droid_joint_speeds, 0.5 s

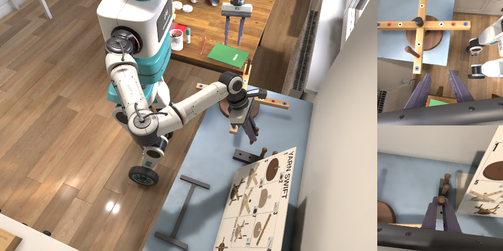R joints 80 59 -77 108 -117 81 59, 557 -311 980, 46 -8 -88, -17 -99 0, 13. L joints 68 56 -53 117 -84 92 -25, 410 174 1014, 5 -36 -93, -99 -12 0, 48. Torso joints 384. Base. Camera 437 -902 1810, -12 57 -81, 98 22 1

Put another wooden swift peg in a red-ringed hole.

[0.18, -0.27, 0.02, 0.37, 0.08, 0.41, 0.53, 1.00, 0.00, 0.00, 0.00, 0.00, 0.00, 0.00, 0.00, 0.63, 0.000, 0.000, 0.000, 0.000]
